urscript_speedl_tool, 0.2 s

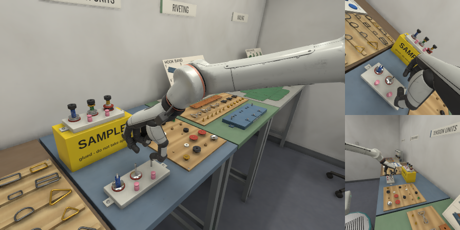R -69 371 486, 0 100 1, -86 0 52, 24, tips 23 34 155, 24 98 157, 9 62 105, -14 57 94, -30 56 85. Camera 441, 2 42 91, 100 -5 0

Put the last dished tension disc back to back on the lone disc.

speedl(in_tool([-0.226, -0.076, 0.001, 0.02, 0.03, -0.16]), a=5)
rq_move(209)
set_thumb([0.000, 0.000, 0.000])
set_index([0.000, 0.000, 0.000])
set_middle([0.000, 0.000, 0.000])
set_ring([0.000, 0.000, 0.000])
set_little([0.000, 0.000, 0.000])
